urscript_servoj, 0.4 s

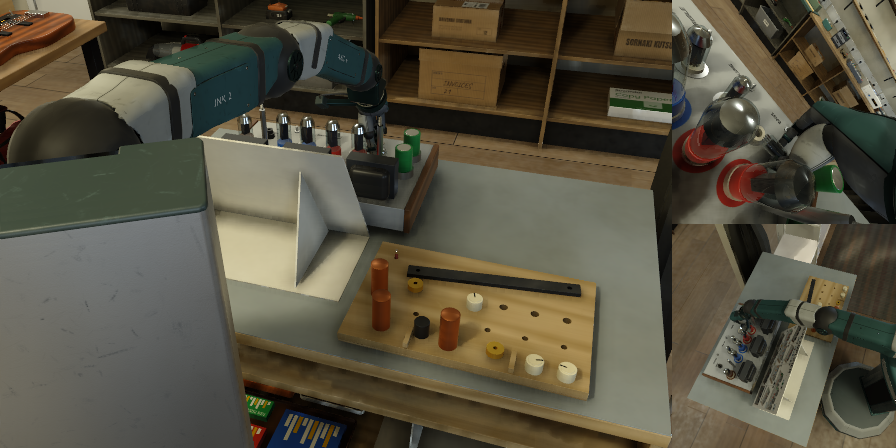R joints 36 89 30 27 -11, 688 -439 81, -11 -7 -99, 89 -45 -7, 8, tips 15 29 124, 16 61 125, 6 44 68. Torso joints 789. Base. Camera -492 -138 767, 80 -14 -59, -20 -98 -3
servoj([0.6204, 1.5582, 0.5262, 0.4704, -0.1939])
rq_move(233)
set_thumb([0.015, 0.029, 0.124])
set_index([0.016, 0.061, 0.125])
set_middle([0.006, 0.044, 0.068])
set_torso([0.789])
set_base([0.000, 0.000, 0.0000])

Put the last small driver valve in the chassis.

servoj([0.6205, 1.4684, 0.6259, 0.4605, -0.1939])
rq_move(255)
set_thumb([0.016, 0.036, 0.123])
set_index([0.016, 0.054, 0.123])
set_middle([0.006, 0.044, 0.064])
set_base([0.000, 0.000, 0.0003])
